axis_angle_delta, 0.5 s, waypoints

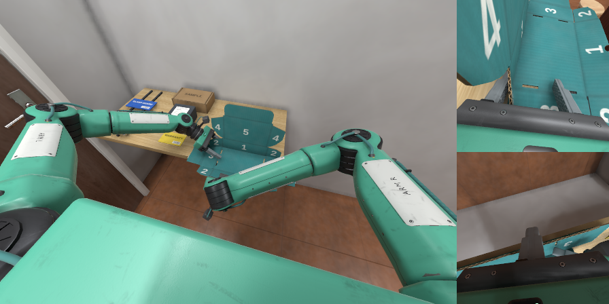R 415 126 7, 56 16 -81, -4 98 17, 0. L 574 176 17, -2 -81 -58, -100 3 0, 70. Base. Head 15 51. Camera 126 21 587, 61 16 -78, 26 -97 0

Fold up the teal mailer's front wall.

right position: 4.3 0.0 4.8; rotation: 0.07 -0.39 -0.92 0.3
left position: -0.4 0.1 -1.3; rotation: 0.73 -0.54 -0.41 1.6; gripper: 6.9
base: 0.0 0.0 0.0
